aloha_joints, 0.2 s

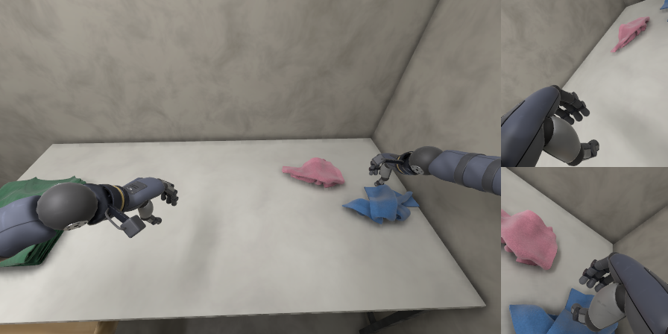R joints 91 59 -121 77 66 -27 46, 637 -436 935, 4 0 -100, 99 -10 4, 34, tips 16 25 123, 21 72 125, 4 75 125, -13 75 122, -28 77 109. L joints 41 74 -52 137 46 -56 42, 439 215 1033, 12 -6 -99, -90 42 -13, 39, tips 15 -20 124, 21 -74 125, 4 -74 125, -13 -75 122, -28 -78 109. Torso joints 780. Base. Head 0 45. Camera 131 0 1494, 71 0 -71, 0 -100 0
[0.712, 1.288, -0.914, 2.388, 0.805, -0.973, 0.730, 0.41, 0.015, -0.020, 0.124, 0.021, -0.074, 0.125, 0.004, -0.074, 0.125, -0.013, -0.075, 0.122, -0.028, -0.078, 0.109, 1.592, 1.024, -2.115, 1.350, 1.156, -0.472, 0.810, 0.35, 0.016, 0.025, 0.123, 0.021, 0.072, 0.125, 0.004, 0.075, 0.125, -0.013, 0.075, 0.122, -0.028, 0.077, 0.109, 0.780, 0.000, 0.000, 0.000, -0.001, 0.785]

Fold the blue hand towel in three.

[0.712, 1.288, -0.914, 2.388, 0.805, -0.974, 0.730, 0.41, 0.015, -0.020, 0.124, 0.021, -0.075, 0.125, 0.004, -0.074, 0.125, -0.013, -0.076, 0.122, -0.028, -0.077, 0.109, 1.556, 0.986, -2.093, 1.265, 1.125, -0.502, 0.913, 0.42, 0.014, 0.020, 0.125, 0.021, 0.075, 0.125, 0.004, 0.074, 0.125, -0.013, 0.075, 0.122, -0.028, 0.076, 0.109, 0.780, 0.000, 0.000, 0.000, -0.001, 0.785]
